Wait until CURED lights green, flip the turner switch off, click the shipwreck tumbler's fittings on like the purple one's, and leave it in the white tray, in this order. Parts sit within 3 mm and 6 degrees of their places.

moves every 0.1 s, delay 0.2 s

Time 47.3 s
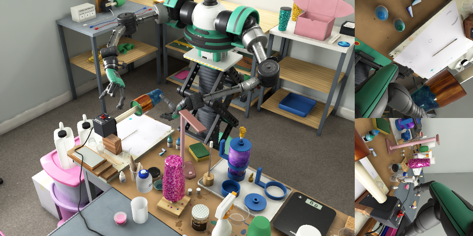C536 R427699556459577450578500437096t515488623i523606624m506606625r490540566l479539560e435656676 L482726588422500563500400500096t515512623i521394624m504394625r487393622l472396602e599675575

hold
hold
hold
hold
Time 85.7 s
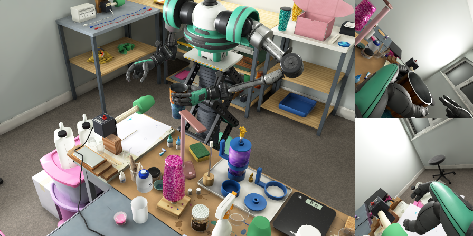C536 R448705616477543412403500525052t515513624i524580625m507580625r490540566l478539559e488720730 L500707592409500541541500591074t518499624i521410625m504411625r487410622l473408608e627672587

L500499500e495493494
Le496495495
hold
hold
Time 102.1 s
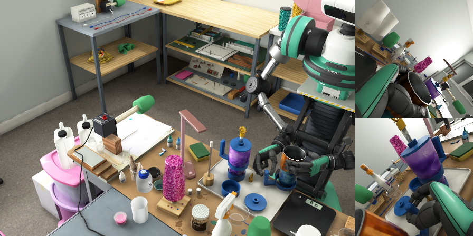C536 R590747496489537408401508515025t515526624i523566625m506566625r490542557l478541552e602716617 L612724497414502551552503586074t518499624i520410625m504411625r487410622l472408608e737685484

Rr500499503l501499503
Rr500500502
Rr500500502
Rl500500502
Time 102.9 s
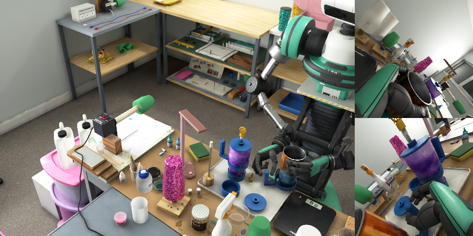C536 R590746497490537408401508515029t514525624i523568625m506569625r490540566l479539559e601715618 L612724496414502551552503586074t518499624i520410625m504411625r487410622l472408608e737685483

R511494524499503501500
R519495528498505502500
R530500528497508503500
R539506526497511503500e528510504
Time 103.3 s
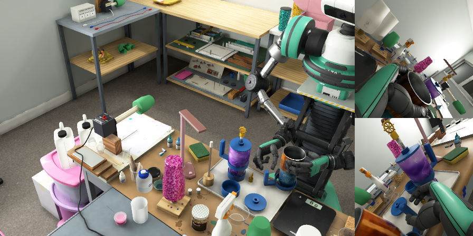C536 R593745505487537408402507517029t514525624i523568625m506569625r490540566l479539560e602715623 L612724497414502552552503586074t518499624i520410625m504411625r487410622l472408608e737685484

R547511522497513503500
R549513517498514503500
R544514509499513502500
R535514501499511501500
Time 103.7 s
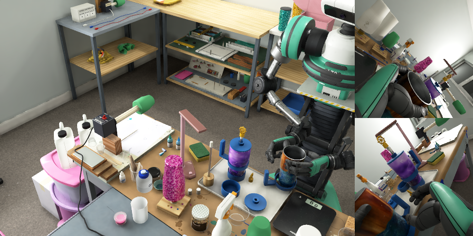C536 R611748516468532411406504535029t514525624i523568625m506569625r490540566l479539560e618720625 L612724497414502552552503586074t518499624i520410625m504411625r487410622l472408608e737684483

R522513493499508501500e524505476
R510511489500505501500e509502475
R500508487500502500500e498500479
R496505488e495499485
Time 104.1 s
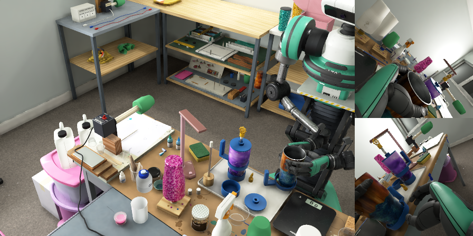C536 R621753515457530415411503546029t514525624i523568625m506569625r490540566l479539560e628722618 L612724497414502551552503586074t518499624i520410625m504411625r487410622l472408608e737685483

hold
R499500498
hold
hold
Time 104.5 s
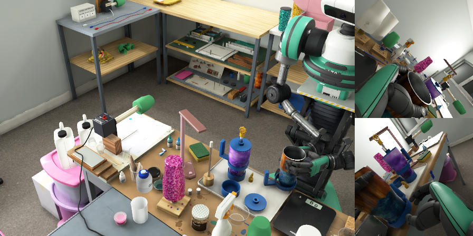C536 R620755511456530415412503547029t514525624i523568625m506569625r490540566l479539560e627722612 L612724496414502551552502586074t518499624i520410625m504411625r487410622l472408608e737685484

hold
Rt500496501i499507502m500495497
Rt500484502i497519503m499483485
Rt500471500i494530500m499475465
Rt501468498i493529497m500481456
Rt501477497i495519496m501492466
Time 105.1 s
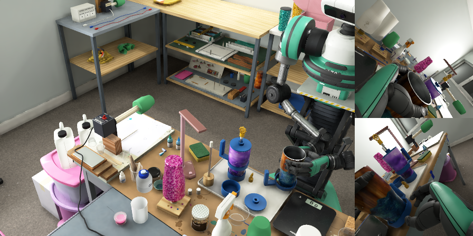C536 R620755511457530415412503546038t514516626i522581628m506557616r490540566l479539560e627722612 L612724497414502551552502586074t518499624i520410625m504411625r487410622l472408608e737685484

Ri497509497m501499485
Rm500500495
Rm500500497
hold
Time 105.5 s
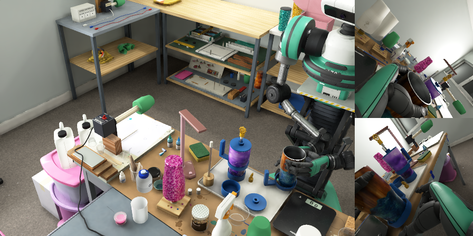C536 R620755511457530415412503546070t515489623i516604624m506543577r490540566l479539560e627722612 L612724497414502551552502586074t518499624i520410625m504411625r487410622l472408608e737685484

Rm500500499
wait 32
R498501496
R496502492
R494503488
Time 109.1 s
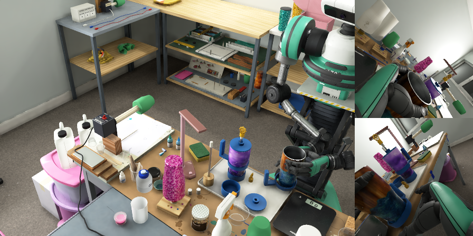C536 R620755511457530415411503546070t515488623i515603625m506543574r490540566l479539560e627722612 L612724497414502551552503586074t518499624i520410625m504411625r487410622l472408608e737685484

R493504486500499499500
R492504484
R492504484
R494504487
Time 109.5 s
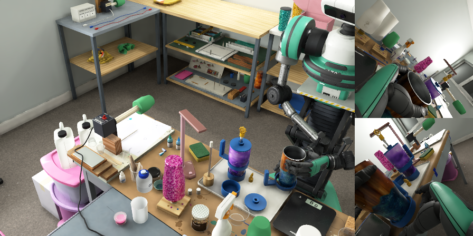C536 R617757506457531415411504546070t515488623i515603625m506543574r490540566l479539560e628722608 L612724497414502551552502586074t518499624i520410625m504411625r487410622l472408608e737685484

R495503490 Lt501434481m501521497r501509499l502502501
R496502492
R497501494
R499501497 Lr501510500l501504501
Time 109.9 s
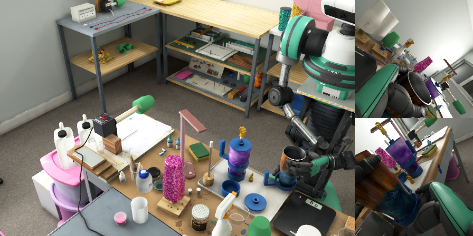C536 R615758501457531415411504546070t515488623i515603625m506543574r490540566l479539560e628722604 L612724497414502551552502586074t517499624i520410625m504410625r487410622l473408608e737685484

hold
hold
Lt504434481l500505502
Rm500501500
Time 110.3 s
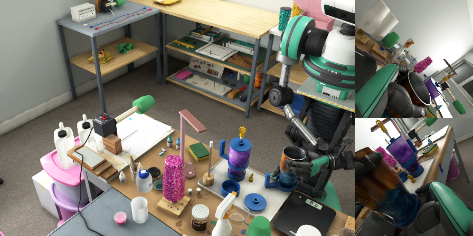C536 R614759499457531415411504546070t515488623i515603625m506543574r490540566l479539560e628721602 L612724497414502552552503586074t516499624i521410625m504410625r487409621l473408608e737685483

hold
Ll500502501
Rt500507501i500497501
Rt500509501i500495501
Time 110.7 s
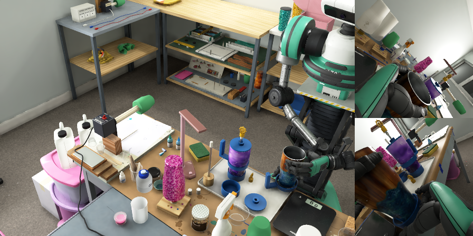C536 R614759499457531415411504546070t515488623i515603625m506544574r490540566l479539560e628721602 L612724497414502552552503586074t517499624i521410625m504410625r487409621l472408608e737684483

Rm500499500
Rt500506500i500497500
Rt500505500i500497499
Rt500506500i500496499
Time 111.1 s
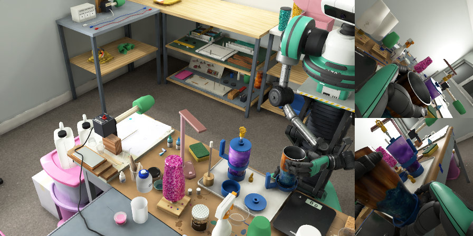C536 R614759499457531415411504546059t516497624i515598626m506544574r490540566l479539560e628721602 L612724497414502551552503586074t517499624i521410625m504410625r487409621l472407608e737684483

Rt500501500i500496500
Ri500494500 Lt505434481
Rt500517501i500484501r500501499l500500499
Rt502544494i503459495m500500497r500500498l500500498
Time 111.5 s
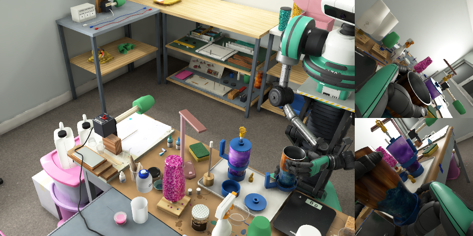C536 R614759499457531415411504546054t515499624i515594625m506543574r490540566l479539560e628721602 L612724497414502551552503586074t517499624i521410625m504410625r487409622l472407608e737685483

Rt505566481i506440482r500500497l501500497
Rt506568476i507436477m500500497r500500497
Rt507567475i508435475m500500497r500500497l501501497
R499499500499500500500i509428472m500500497r500500497
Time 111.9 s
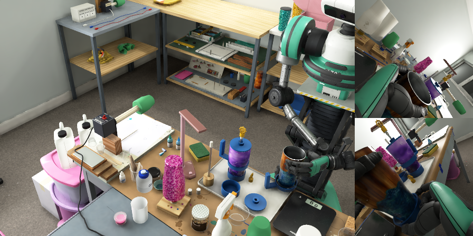C536 R614759499458531415411504546048t514505625i515593625m506543571r490540564l479539557e628721602 L612724496414502551552503586074t517499624i521410625m504410625r487409622l472407608e737685483

Rt508558473i510420470m500500497r500500497l500500498
R499498500498500502500t507558472i511419470m500500497r500500497l500500498e496499498 L501499500
R500496500497500504500
R499492499496500505500t508544475i511432476m500500497r500501497l500501498 L502500502t510435482i499538494m499523496r500510500l501503501
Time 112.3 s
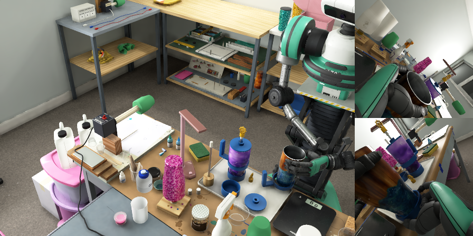C536 R615759500458530414411504546038t514519624i513601620m506544568r490540560l479540555e628721602 L612723497414501551551504586074t516499624i521410625m505410626r488408622l472407608e737685484

R501488496495499505500t505519490i507464483m500500497l500501498 L502499504t514436482r499511500l497504502
R501485496496499506500t505520489i507463481 L501497505t515436482
R500486496497500505500t499477511i498512506m500500509r500500508l500498507 L500498505t516435481l496505502
R500492497498500502500t500479510i498515505
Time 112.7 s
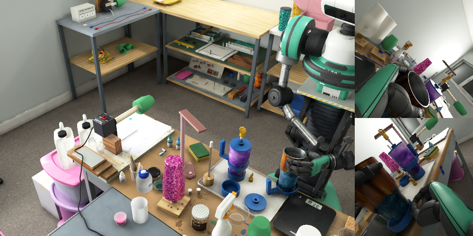C536 R615756500456523413411501545000t515551614i517557620m506544564r490541557l479541552e627721602 L612722495414503551551506586074t510498624i523410625m505409626r488406621l475402606e737684483

Lt517435481r499511500l496504502
Rt502487504i500497500m500501502 Ll497511504
Rm500500499r500500499l500501499 Lt518435481m499523496l496510504
R500500500500500500500 L500499501500500500500t518435481i497538494r499511500l497503501
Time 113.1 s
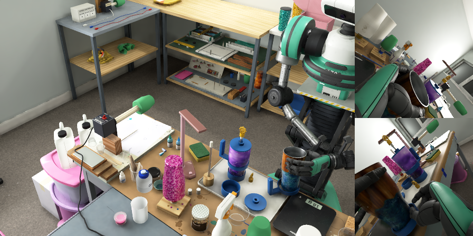C536 R615753500455520413411499546000t513542621i515570625m506543574r490540565l478539559e627721602 L612722495414504551551507586074t511498624i523410626m505409626r488406621l473401605e738684483

Rm500500499 Lt518435480m499523496r499511500l497513504
Rm500500499
Rr500500499l501500499 Li498540493r500511500l500512503
hold
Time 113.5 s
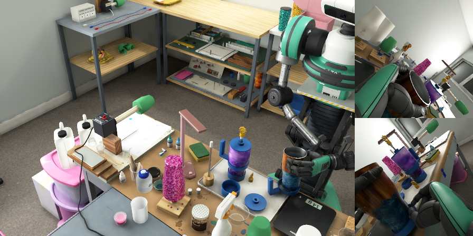C536 R615753501455520413411499546000t516540620i516561624m506543572r490540564l478540558e627721603 L612722494414505551551510585074t517498624i522409625m503409625r487408621l471407607e738684483

hold
R499499497
hold
hold
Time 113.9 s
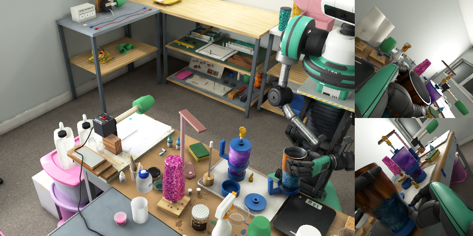C536 R616753501455520413411499546000t516541620i516561624m506543572r490540563l479540557e627721603 L612722494414505551551511585074t519498624i521410625m503410625r486409621l471408608e738684483

hold
Lt510435480r501511500l502509502
hold
hold
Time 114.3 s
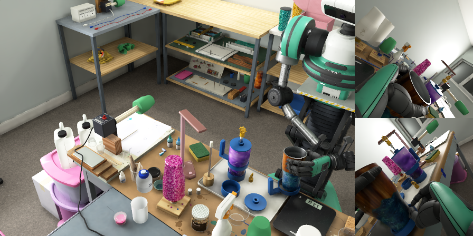C536 R616753501455520413411499546000t516541620i516561624m506543572r490540563l479540557e627721603 L612722494414505551551511585074t519498624i521410625m503410625r486409621l471408608e738684483

hold
hold
hold
hold
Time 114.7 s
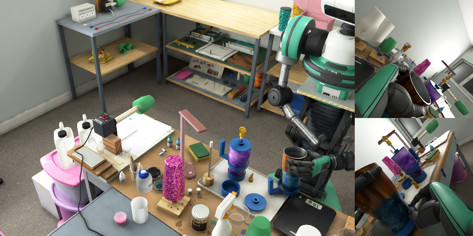C536 R616753501455520413411499546000t516541620i516561624m506543572r490540563l479540557e627721603 L612722494414505551551511585074t519498624i521410625m503410625r487409621l471408608e738684483

hold
Lt509435480l503509502
hold
hold
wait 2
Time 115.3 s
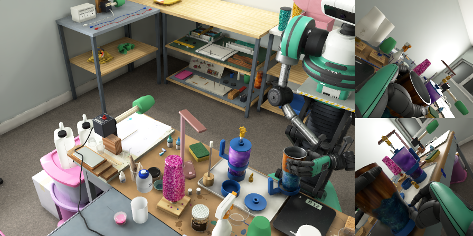C536 R616753501455520413411499546000t516541620i516561624m506543572r490540563l479540557e627721603 L612722494414505551551510585074t519498624i521410625m503410625r487409621l472408607e738684483

hold
hold
hold
hold
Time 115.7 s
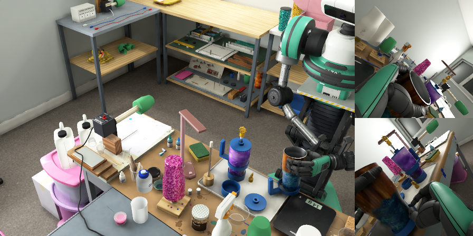C536 R616753501455520413411499546000t516540620i516561624m506543572r490540563l479540557e627721603 L612722494414505551551510585074t518498624i521410625m503410625r487409621l472408607e738684483

Lt509436481
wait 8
Lt508436481m501522496l504510502
hold
hold
hold
hold
hold
hold
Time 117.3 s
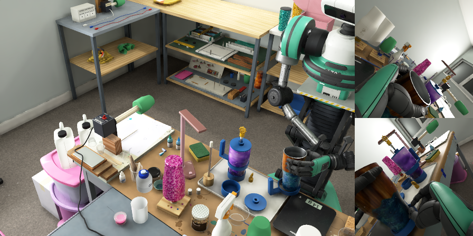C536 R616753501455520413411499546000t516540620i516561624m506543572r490540563l479540557e627721603 L612722495414505551551510585074t518498624i521410625m504410625r487409621l473408607e738684483

hold
hold
hold
hold
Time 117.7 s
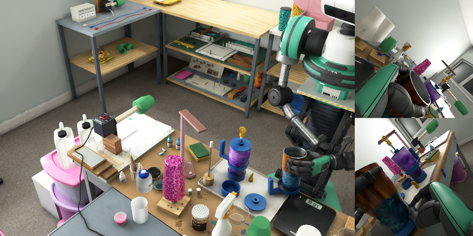C536 R616753501455520413411499546000t516540620i516561624m506543572r490540563l479540557e627721603 L612722495414505551551510585074t518498624i521410625m504410625r487409621l473408607e738684483

hold
hold
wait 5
Lr501511500l502511503
hold
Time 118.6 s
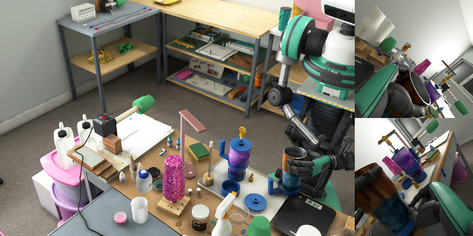C536 R616753501455520413411499546000t516540620i516561624m506543572r490540563l479540557e627721603 L612722494414505551551510585074t518498624i521410625m504410625r487409621l473408607e738684483

hold
hold
hold
hold
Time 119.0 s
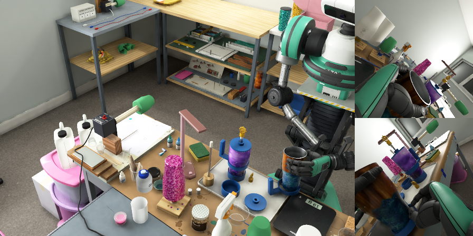C536 R616753501455520413411499546000t516540620i516561624m506543572r490540563l479540557e627721603 L612722494414505551551510585074t518498624i521410625m504410625r487409621l472408607e738684483

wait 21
Li498540493l504511503
Rt500492503
R500499499t500486504i500506501l500500501
R501499500t499473505i499519502m500500502r500500502
R502499502t499463504i499529501l500500502
R504498505t500462503i499525500m500500502
R506497508t500462500r500500501 Lt507436481l501511503
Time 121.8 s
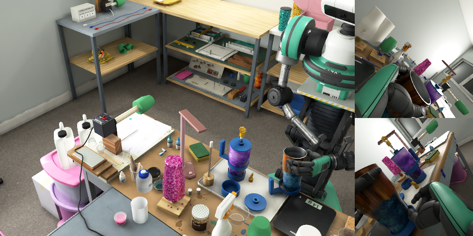C536 R616753502455520413411499546008t515534622i515572626m506543572r491540564l479540558e627721603 L612722494414505551551510585074t518499624i520410625m503410625r487409621l473407608e738683483

R506496511t501474498m500500501
R506498515501500500500t500494499 L500499500503499500500t498436481r501509499l500502501
R506501516502500499500t500505501
R504505516503500498500t500508501 Lt495436481m503520496l500501500
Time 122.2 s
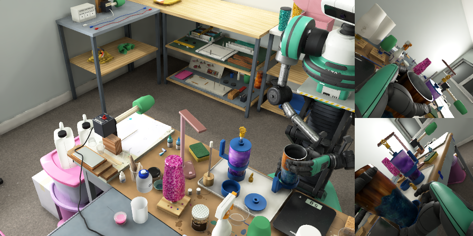C536 R618752506455520413411499546059t515493623i515592625m506543574r491540566l479540559e627722606 L612722496414504551551507585072t527498624i517410625m502412625r487413622l474414610e738684483

R502509515504500497500t500506501 Lt494436481l500501500
R499511513504500497500e496500508
R498511510505500497500 Lt492436481l501501500
R497510508505500498500
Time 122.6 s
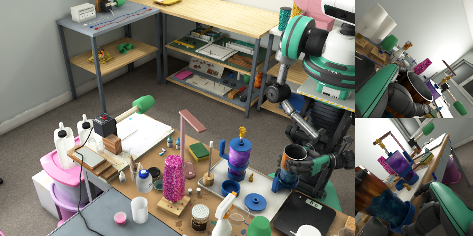C536 R619755513456527414411500545051t515501624i515592625m506543574r491540566l479540559e627722613 L612722495414503551551506586072t527498624i517410625m502412625r487413622l474412609e738684483

R498508506504500498500 Lt491436481i503540494r502509499
R499505503
Lt491436481l500502501
L500499500499500500500
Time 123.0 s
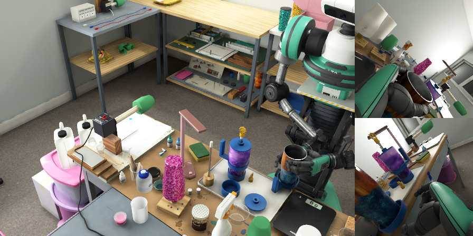C536 R618759516457533416411500545051t515502624i515592625m506543574r491540566l479540559e626722615 L612722495414503551551506586073t524498624i519410625m503412625r487412622l474410609e738684483

Lt492436481i501539494r501509499l499504501
hold
hold
Rt500501500i500498500 L501500501
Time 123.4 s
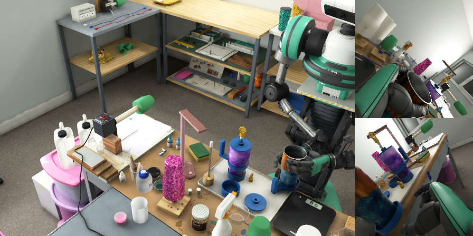C536 R618759516457533416411500545051t515502624i515592625m506543574r491540566l479540559e626722615 L612722495414504551551507586073t519499624i520410625m503411625r488410621l475408608e738684483

Rt500508501i500492501m500500499 L501501502t494436481m502521496l498506502
Rt500502500i500498500m500501500 L501502503
R501500500500501500500 L501502504
R502500499m500500501 L501502505
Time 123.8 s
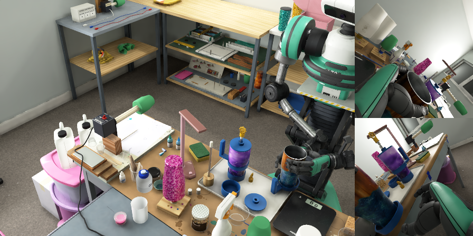C536 R618759516457532416411500545045t515505625i515588626m506543574r491540566l479540559e626722615 L612722496414504551551507586073t519499624i520410625m503411625r488410621l474408608e738684483

R503501498500502500500 L500502506
R504502497500503500500e504500491 L499502507
R505502497500504500500e504500488 L499501507
R506503496500504500500e507500487 L498500508l497506502
